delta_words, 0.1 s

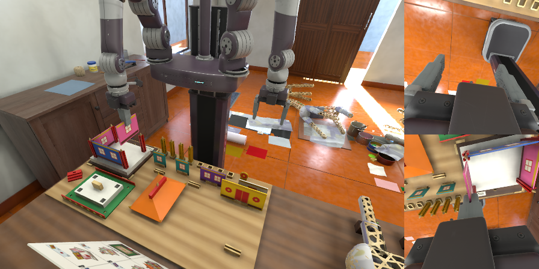R -291 416 670, 0 100 0, -91 0 42, 2. L 263 402 682, 0 100 -1, -91 1 41, 94. Base. Camera 1384, 1 58 82, 100 -1 0

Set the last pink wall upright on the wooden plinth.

R right 1 down 5 close 2 L right 0
